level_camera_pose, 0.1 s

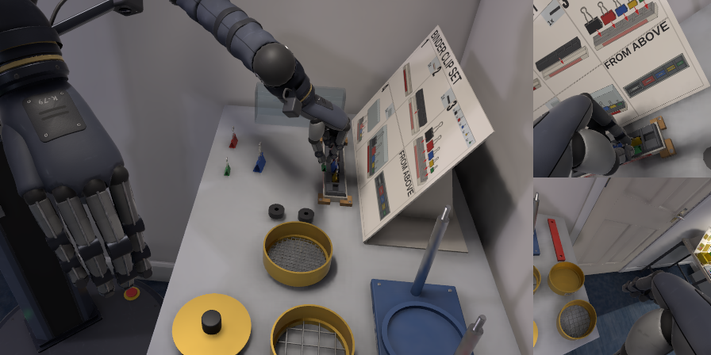R -136 309 296, 0 100 0, 61 0 -79, 96, tips 15 -12 123, 21 106 124, 4 106 125, -13 107 122, -28 104 102. L 134 546 730, 3 100 0, -100 3 -9, 0, tips 15 -40 124, 17 -53 126, 7 -44 69, -10 -41 61, -21 -40 55. Base. Camera 1436, 2 64 77, 100 -3 0
R466577324500600500561500421096t500500500i500500500m500500500r500500500l500500500 L534637433503600500400503491000t500500500i500500500m500500500r500500500l500500500 B500500500

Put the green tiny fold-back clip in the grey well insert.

L539641429504600500400504496000t500495499i501505498
